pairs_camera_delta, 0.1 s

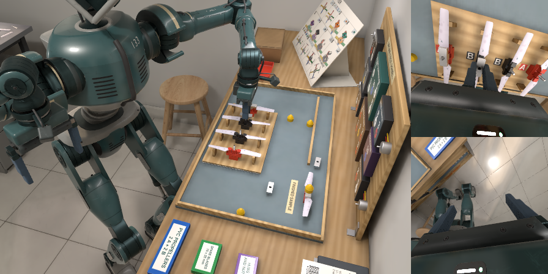R -326 53 771, 3 76 65, -66 50 -56, 110. L 139 -80 1225, 3 76 65, -31 62 -72, 15. Base. Camera 1589, -3 -76 -65

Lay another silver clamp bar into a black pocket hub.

R: position x=+0 y=+0 z=+0 | L: position x=+0 y=+8 z=+6 grip=-15 | base forward=+0 left=+0 turn_left=+0.0
